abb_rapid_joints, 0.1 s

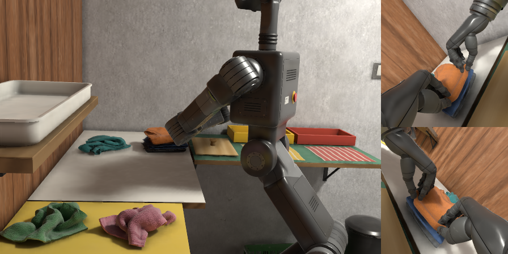R joints 45 65 -63 86 140 -46 -86, 464 -270 865, 16 39 -90, 35 83 43, 0, tips 16 37 124, 22 52 126, 4 52 127, -13 47 122, -28 49 109. L joints 49 -11 -92 89 -14 -98 88, 396 -188 864, 42 -2 -91, -90 4 -43, 2, tips 15 -38 126, 21 -55 127, 1 -55 128, -13 -47 121, -28 -49 109. Torso joints 315. Base. Camera -407 1384 1283, 44 -88 -20, -89 -45 5
T_ROB_R: MoveAbsJ [45.3,65.2,-62.7,86.1,139.7,-45.9,-86.2], vmax, fine, tool0;
T_ROB_R: g_MoveTo 0.4;
T_ROB_R: Set_thumb [16.4,36.7,124.4];
T_ROB_R: Set_index [21.7,52.1,126.2];
T_ROB_R: Set_middle [3.8,52.2,126.9];
T_ROB_R: Set_ring [-13.0,46.7,121.9];
T_ROB_R: Set_little [-27.6,48.8,109.4];
T_ROB_L: MoveAbsJ [49.1,-11.4,-91.8,89.0,-14.4,-98.1,88.0], vmax, fine, tool0;
T_ROB_L: g_MoveTo 1.5;
T_ROB_L: Set_thumb [14.6,-38.5,125.7];
T_ROB_L: Set_index [20.8,-55.1,126.9];
T_ROB_L: Set_middle [1.5,-55.0,127.7];
T_ROB_L: Set_ring [-12.9,-47.2,121.3];
T_ROB_L: Set_little [-27.7,-49.0,109.4];
Set_torso [314.7];
Set_base [0.0,0.0,0.0];

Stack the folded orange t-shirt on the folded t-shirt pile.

T_ROB_R: MoveAbsJ [45.4,65.1,-62.9,85.9,139.5,-46.0,-86.2], vmax, fine, tool0;
T_ROB_R: g_MoveTo 0.0;
T_ROB_R: Set_thumb [19.4,71.1,107.4];
T_ROB_R: Set_index [18.5,29.7,115.7];
T_ROB_R: Set_middle [4.9,40.2,119.9];
T_ROB_R: Set_ring [-12.9,47.3,121.7];
T_ROB_R: Set_little [-27.3,48.9,109.3];
T_ROB_L: MoveAbsJ [49.1,-11.4,-91.8,89.0,-14.3,-98.0,88.1], vmax, fine, tool0;
T_ROB_L: g_MoveTo 0.0;
T_ROB_L: Set_thumb [19.5,-77.0,106.4];
T_ROB_L: Set_index [19.0,-32.0,116.8];
T_ROB_L: Set_middle [4.6,-40.4,120.5];
T_ROB_L: Set_ring [-12.9,-46.9,121.1];
T_ROB_L: Set_little [-27.5,-49.8,109.3];
Set_base [0.0,-0.1,0.0];
